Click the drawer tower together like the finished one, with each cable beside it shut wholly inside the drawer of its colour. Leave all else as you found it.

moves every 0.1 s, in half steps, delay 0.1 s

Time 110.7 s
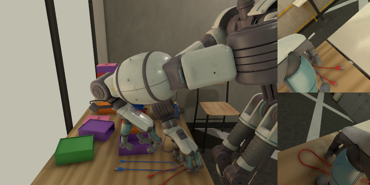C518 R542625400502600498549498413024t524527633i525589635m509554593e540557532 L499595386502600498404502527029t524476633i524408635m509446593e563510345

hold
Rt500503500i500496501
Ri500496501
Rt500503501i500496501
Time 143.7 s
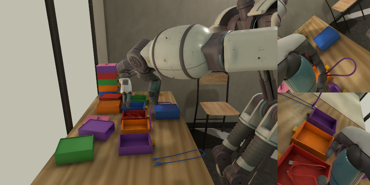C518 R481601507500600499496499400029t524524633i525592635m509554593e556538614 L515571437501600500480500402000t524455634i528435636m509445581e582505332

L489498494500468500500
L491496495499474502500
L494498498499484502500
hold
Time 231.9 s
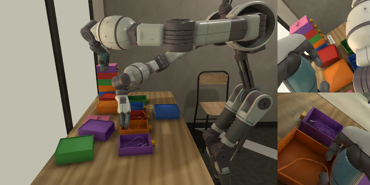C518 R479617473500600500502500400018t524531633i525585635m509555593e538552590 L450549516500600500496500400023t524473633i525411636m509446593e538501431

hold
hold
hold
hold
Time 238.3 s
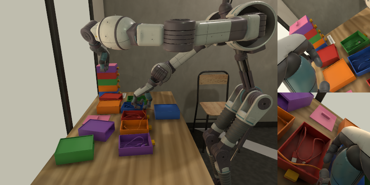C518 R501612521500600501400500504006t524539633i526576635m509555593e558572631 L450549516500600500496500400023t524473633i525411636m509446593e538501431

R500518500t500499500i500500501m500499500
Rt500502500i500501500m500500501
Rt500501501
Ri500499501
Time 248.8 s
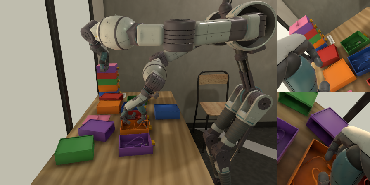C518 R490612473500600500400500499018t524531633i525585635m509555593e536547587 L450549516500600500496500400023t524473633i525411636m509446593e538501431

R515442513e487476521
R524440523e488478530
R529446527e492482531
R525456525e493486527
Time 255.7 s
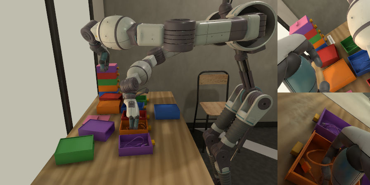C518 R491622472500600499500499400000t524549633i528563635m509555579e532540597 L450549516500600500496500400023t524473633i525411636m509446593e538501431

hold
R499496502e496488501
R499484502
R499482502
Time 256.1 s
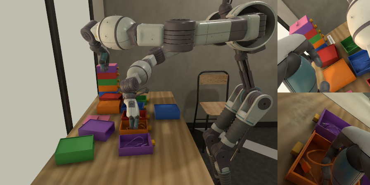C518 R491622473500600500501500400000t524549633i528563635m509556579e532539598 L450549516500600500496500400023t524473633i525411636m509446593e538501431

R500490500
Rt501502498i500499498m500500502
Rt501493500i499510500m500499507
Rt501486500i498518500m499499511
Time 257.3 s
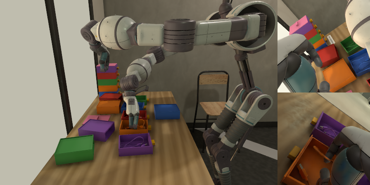C518 R491619472500600499500499400006t525540631i527577633m509554593e531537598 L450549516500600500496500400023t524473633i525411636m509446593e538501431

Rt499483502i497517504
R499500504t499481502i497518504
R499486504t499484503i499507503
R499474504t500491503i500501502m500500498
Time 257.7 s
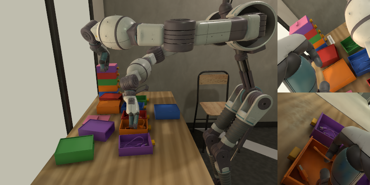C518 R491617472500600498500498400009t525537630i526579633m509554593e531537599 L450549516500600500496500400023t524473633i525411636m509446593e538501431

R499468504t500497501i501496500m500499496
R497456501t500506499i501492498
R494444504t499502500i499504500m500500502e487462508
R483440513t500501501e487460515
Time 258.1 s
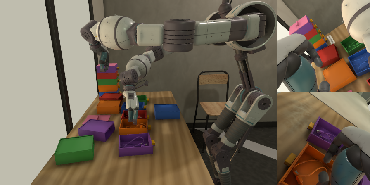C518 R490610473500600499500499400012t525532632i527576634m509554589e530533600 L450549516500600500496500400023t524473633i525411636m509446593e538501431

R471438524t500500501e489464520
R468448527
R471456524
R484476516
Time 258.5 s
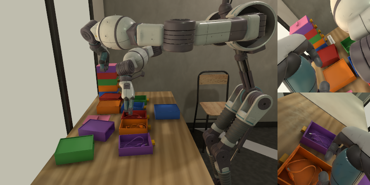C518 R485597477500600500500500400016t524533633i526584635m509554593e528526604 L450549516500600500496500400023t524473633i525411636m509446593e538501431

R492488506
hold
hold
hold
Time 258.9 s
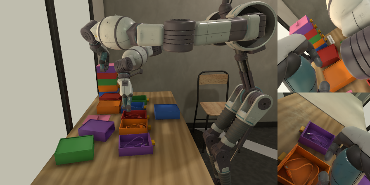C518 R483595479500600500500500400016t524533633i526584635m509554593e527525605 L450549516500600500496500400023t524473633i525411636m509446593e538501431

hold
Rt500496506i499508504m499501505
Rt500476516i499525509m498513525
Rt498449514i501558502m497553546
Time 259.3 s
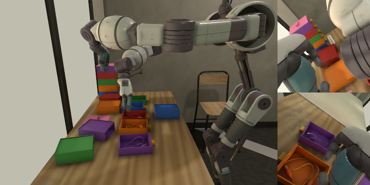C518 R483595479500600500500500400021t524530637i525589638m508555596e527525605 L450549516500600500496500400023t524473633i525411636m509446593e538501431

Rt495437496i504562492m498583537
Rt497450484i505539491m499589511
Rt498472482i504519492
Rt501490490i502509495
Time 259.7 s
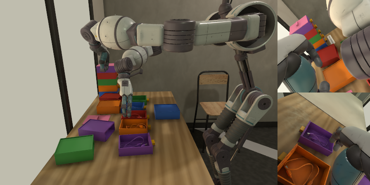C518 R483595479500600500500500400119t521462638i528652635m506645638e527525605 L450549516500600500496500400023t524473633i525411636m509446593e538501431

Rt501496495m500508496
hold
Li500499500
Lt500507507i499488504m499498507
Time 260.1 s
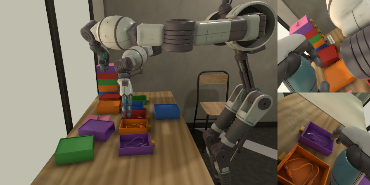C518 R483595479500600500500500400119t522456630i530659630m506660632e527525605 L450549516500600500496500400023t524473633i525411636m509446593e538501431

Lt500527516i500465506m498481531
Lt499549512i503449501m497438546
Lt495557494i506449492m498407531
Lt495545483i505465489m499416506
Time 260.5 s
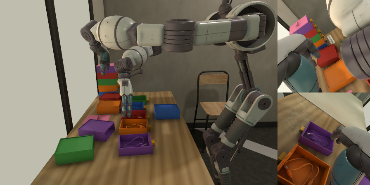C518 R483595479500600500500500400119t522456630i530659630m506660632e527525605 L450549516500600500496500400101t523510649i526367641m506408637e538501431

Lt498523484i503481492
Lt501508492m500482492
Lt502503496
hold
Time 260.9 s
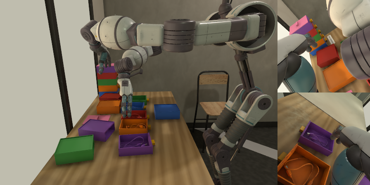C518 R483595479500600500500500400119t522456630i530659630m506660632e527525605 L450549516500600500496500400119t521543632i530341631m506341632e538501431

R501500511t500503502i500498503m500498503 Lt500494506i500503503m500502503
R502500539500502500500t500506506i500495506m500494506 Lt500489510i500506506m500506506
R504500571500504500500t500509509i500491508m500491508e506492570 Lt500489509i500509508m500509509
R506498595500504500500t500511509i500489509m500489509e512488592 Lt500490506i500511509m500511509
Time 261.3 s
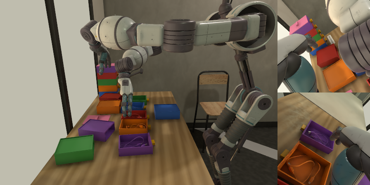C518 R483595484500600500499500400119t522460634i530656635m506656636e528525609 L450549516500600500496500400119t521537638i530345635m506344636e538501431

R506496608500504500500t500512508i500489509m500489509e517490602 Lt500491506i500511509m500511509
R506498614501506498500t500509506i500489509m500489509e524496605 Li500511508m500511508
R506498614501506498500t500506504i500489508m500489508e529494604 Lt500496503i500511508m500511508
R507496612501506498500t500503502i500495504m500495504e532492599 Lt500497501i500505503m500505503
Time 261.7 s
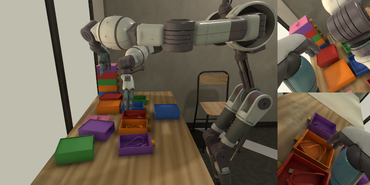C518 R485595506500600500496500400119t522473644i530643646m506643647e531523629 L450549516500600500496500400119t521526645i530358646m506358647e538502431

R509500613501506498500t500502501i500495503m500496502e536494596 Lt500498501i500505503m500505503
R507498612501506498500t500503501m500498501e541492594 Lt500496502
R506498614t500503502e544492590 Li500501501m500501501
R505498611501504498500t500499498i500496501m500497501e548492585 Lt500500499i500504502m500503501
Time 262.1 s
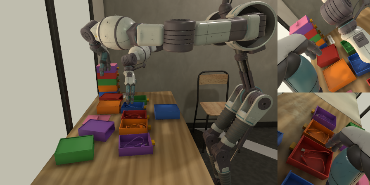C518 R486594530500600500491500400119t522477647i529636650m506637651e539521650 L450549516500600500496500400119t521522647i530364650m506364651e538501431

R507500606501506498500t500497499i501500500m500499500e548494579 Lt500499501i500501501m500501501
R504498590t500501501e542492564 Li500501500m500501500
R505500569503504499500t500503501i500499500m500499500 Lt500495502i500502500
R503498535t500507502i500496501m500498500 Lt500498501i500499500
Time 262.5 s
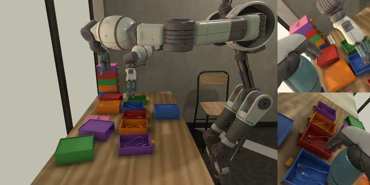C518 R487594551500600500488500401119t522477647i530636650m506636651e549520667 L450549516500600500496500400119t521521648i530366651m506365652e538501431

R501500511t500502501i500501500m500501500 Lm500499500
Lt500501500
R499502497500500500500
hold
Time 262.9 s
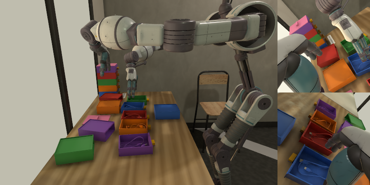C518 R488594554500600500487500401119t522480648i530636650m506636651e551519670 L450549516500600500496500400119t521519649i530365651m506364651e538501431

hold
R508516488t500502501i500496502m500498501
R516534472500498500500t500505503i500494503m500495503
R524552459t500504503i500494503
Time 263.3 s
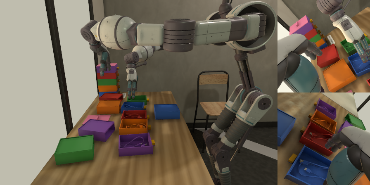C518 R489596552500600500487500401119t522481649i530634651m506635652e551520670 L450549516500600500496500400119t521519649i530365651m506364651e538501431

R523554457t500504502i500495502m500495502
R520550465t500505502i500496502m500495501e490520478
R515540475t500503501i500499500m500499500
R508532488t500509503i500496502m500497501
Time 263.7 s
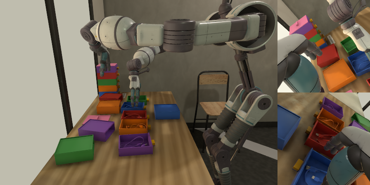C518 R493607544500600500488501401119t522486652i530628654m506629654e548525665 L450549516500600500496500400119t521519649i530365651m506364651e538501431

R506530494t500501500i500499500m500498500
R501530498t500503501i500499500m500497500
R500528500t500498500i500502500m500499500
R500518500t500499500
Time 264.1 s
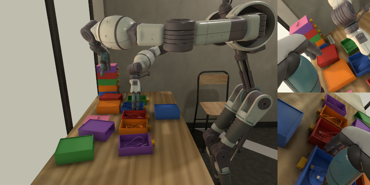C518 R494613543500600500488500401115t522490653i530625655m506626654e548529663 L450549516500600500496500400119t521519649i530365651m506364651e538501431

Ri500502500m500501500
Rt500496498i500505498m500505499
Rt500493497i500509496m500508498
Rt500491496i500509496m500509497
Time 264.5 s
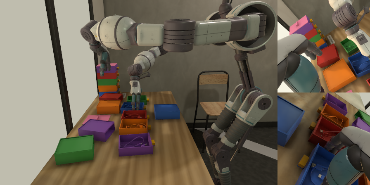C518 R494614543500600500488500401119t522488652i530629654m506629654e548530662 L450549516500600500496500400119t521519649i530365651m506364651e538501431

Rt500494497
hold
Rt501499499
Rt500499500
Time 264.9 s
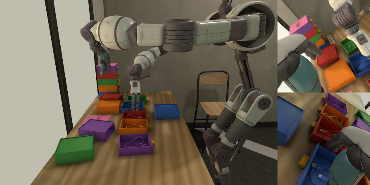C518 R494614543500600500488500401119t522481649i530636650m506636652e548530662 L450549516500600500496500400119t521519649i530365651m506364651e538501431

Rt501499500
R499500497t499500500
R500502494
hold
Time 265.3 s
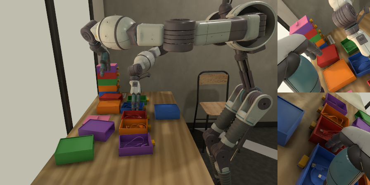C518 R494614542500600500488500401119t522480649i530636650m506637652e548530662 L450549516500600500496500400119t521519649i530365651m506364651e538501431

hold
R499506504
R500514506t500502501i500496502m500497501
R501524504t500505503i500493503m500494503
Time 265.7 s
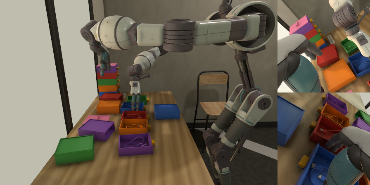C518 R494615542500600500488500401119t522480649i530636650m506637651e548530662 L450549516500600500496500400119t521519649i530365651m506364651e538501431

R502526501i500493503e499508496
R500518500t500505502i500495502m500495502
Rt500502501i500501500m500495501
R500502500m500495500
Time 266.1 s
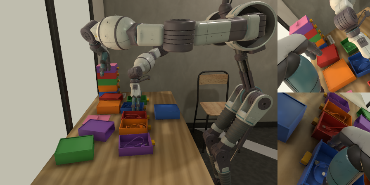C518 R494619543500600500488500401119t522484651i530631653m506630654e548532661 L450549516500600500496500400119t521519649i530365651m506364651e538501431

Rm500495500
Ri500499500m500496500
Rm500495500
Rm500495500
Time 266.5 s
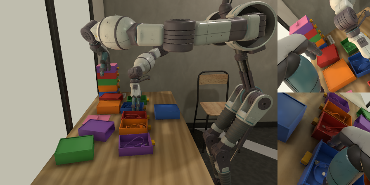C518 R494619543500600500488500401119t521483651i530632652m506624655e549532661 L450549516500600500496500400119t521519649i530365651m506364651e538501431

R500500500t500503501m500501500
R500498500t500509503i500495502m500499501
Rt500515504i500491503m500496500
Rt500518504i499488503m500493500
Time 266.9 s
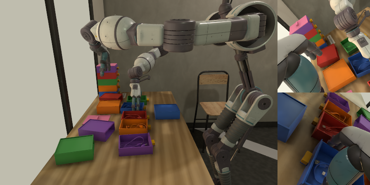C518 R494619543500600500488500401119t521485652i530632653m506624655e548532661 L450549516500600500496500400119t521519649i530365651m506364651e538501431

Rm500493500
R500498500
R500486500m500493500
R500468500
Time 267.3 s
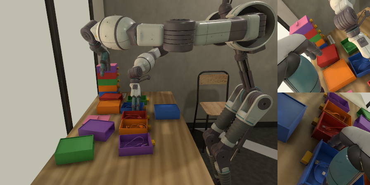C518 R494619543500600500488500401116t522489652i530628653m506623655e549532661 L450549516500600500496500400119t521519649i530365651m506364651e538501431

R500446500
R503432499500498500500e496464511 L504502499
R518426496e497458516 L527516494
R542430489501498498500e502462520 L552530488
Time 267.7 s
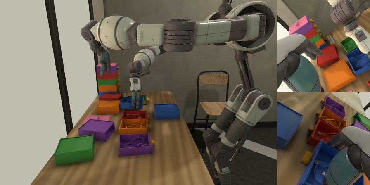C518 R494607543500600500489500401116t522489652i529628653m506623654e548527663 L451549516500600500496500400119t521519649i530365651m506364651e538501430

R575452483e506476521 L575544483
R596472477499496497500e511486518 L587546480
R609488475499494496500e510498514 L593552480500498500500
R607490475499494496500e508500509 L592550482
